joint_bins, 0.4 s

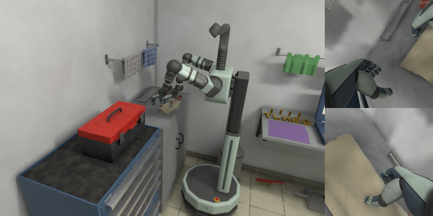R joints 107 12 52 115 58 35 10, 468 -69 912, 0 0 -100, 100 -1 0, 43, tips 12 6 104, 18 65 106, 3 59 105, -11 59 103. L joints 128 30 41 123 36 20 -22, 484 128 1000, 0 0 -100, -97 26 0, 51, tips 13 -8 104, 17 -71 105, 3 -71 105, -11 -71 102. Torso joints 797. Base. Camera -88 1589 1734, 31 -85 -44, -94 -35 2

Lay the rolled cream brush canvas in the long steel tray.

128 128 128 128 128 128 128 94 128 137 128 128 118 127 128 129 127 128 129 129 128 128 128 128 128 128 128 160 128 128 128 128 128 128 128 128 128 128 128 128 128 128 128 128
